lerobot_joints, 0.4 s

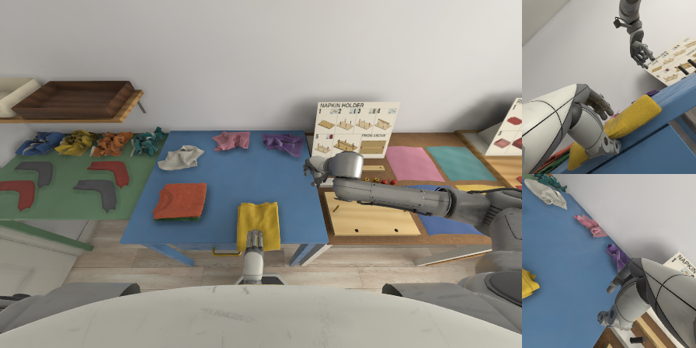R joints 35 61 -69 124 20 -58 64, 544 -206 920, 0 0 -100, 94 35 -1, 24, tips 14 23 134, 16 78 135, 7 47 80, -11 43 71. L joints -18 14 -61 82 -116 -66 123, 322 13 801, 82 1 -57, -57 -1 -82, 48, tips 13 -19 134, 25 -82 136, 7 -83 135, -11 -82 131. Torso joints 840. Base. Head 0 54. Camera 126 -2 1529, 59 0 -81, 0 -100 0
{"right_j1.pos": 35.5, "right_j2.pos": 60.7, "right_j3.pos": -68.6, "right_j4.pos": 124.1, "right_j5.pos": 20.4, "right_j6.pos": -57.7, "right_j7.pos": 63.8, "right_grip.pos": 23, "right_thumb_x.pos": 14.0, "right_thumb_y.pos": 22.7, "right_thumb_z.pos": 134.3, "right_index_x.pos": 16.2, "right_index_y.pos": 78.1, "right_index_z.pos": 135.4, "right_middle_x.pos": 7.1, "right_middle_y.pos": 47.2, "right_middle_z.pos": 80.4, "right_ring_x.pos": -10.9, "right_ring_y.pos": 43.2, "right_ring_z.pos": 71.0, "left_j1.pos": -17.6, "left_j2.pos": 14.4, "left_j3.pos": -60.8, "left_j4.pos": 81.7, "left_j5.pos": -115.7, "left_j6.pos": -66.3, "left_j7.pos": 123.5, "left_grip.pos": 46, "left_thumb_x.pos": 13.3, "left_thumb_y.pos": -18.7, "left_thumb_z.pos": 134.3, "left_index_x.pos": 24.7, "left_index_y.pos": -82.4, "left_index_z.pos": 135.6, "left_middle_x.pos": 6.5, "left_middle_y.pos": -82.8, "left_middle_z.pos": 135.3, "left_ring_x.pos": -11.0, "left_ring_y.pos": -82.3, "left_ring_z.pos": 131.4, "t1.pos": 840.0, "forward.pos": 0.0, "left.pos": 0.0, "turn_left.pos": 0.0, "pan.pos": 0.1, "tilt.pos": 54.0}

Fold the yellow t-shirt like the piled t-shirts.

{"right_j1.pos": 35.5, "right_j2.pos": 60.7, "right_j3.pos": -68.6, "right_j4.pos": 124.1, "right_j5.pos": 20.4, "right_j6.pos": -57.7, "right_j7.pos": 63.8, "right_grip.pos": 23, "right_thumb_x.pos": 13.5, "right_thumb_y.pos": 23.1, "right_thumb_z.pos": 134.2, "right_index_x.pos": 16.1, "right_index_y.pos": 78.2, "right_index_z.pos": 135.4, "right_middle_x.pos": 7.1, "right_middle_y.pos": 47.1, "right_middle_z.pos": 80.4, "right_ring_x.pos": -10.9, "right_ring_y.pos": 43.2, "right_ring_z.pos": 71.0, "left_j1.pos": -17.8, "left_j2.pos": 14.4, "left_j3.pos": -61.1, "left_j4.pos": 81.5, "left_j5.pos": -115.9, "left_j6.pos": -66.6, "left_j7.pos": 123.7, "left_grip.pos": 34, "left_thumb_x.pos": 13.8, "left_thumb_y.pos": -29.3, "left_thumb_z.pos": 133.0, "left_index_x.pos": 24.7, "left_index_y.pos": -74.6, "left_index_z.pos": 134.6, "left_middle_x.pos": 6.5, "left_middle_y.pos": -78.0, "left_middle_z.pos": 134.4, "left_ring_x.pos": -11.0, "left_ring_y.pos": -74.6, "left_ring_z.pos": 131.4, "t1.pos": 840.0, "forward.pos": 0.0, "left.pos": 0.0, "turn_left.pos": 0.0, "pan.pos": 0.0, "tilt.pos": 54.0}
